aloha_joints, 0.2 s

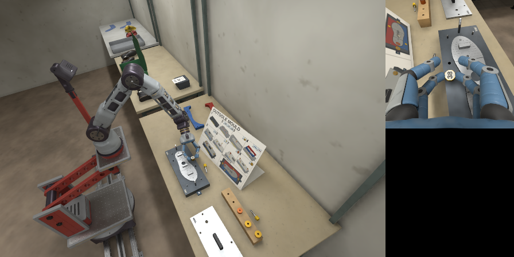R joints 17 40 115 -79 52 -121, 744 -344 76, -11 -77 -62, -99 15 -1, 33, tips 18 -25 147, 18 24 147, -18 18 147, -18 -17 147. Torso joints 378. Base. Camera 529 -1063 1035, 23 68 -69, 90 -42 -11
[0.305, 0.702, 2.001, -1.382, 0.902, -2.115, 0.26, 0.018, -0.025, 0.147, 0.018, 0.024, 0.147, -0.018, 0.018, 0.147, -0.018, -0.017, 0.147, 0.378, 0.000, 0.000, 0.000]

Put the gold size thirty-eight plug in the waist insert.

[0.308, 0.627, 2.060, -1.399, 0.901, -2.138, 0.27, 0.018, -0.025, 0.147, 0.018, 0.024, 0.147, -0.018, 0.005, 0.142, -0.018, -0.005, 0.143, 0.378, 0.000, 0.000, 0.000]
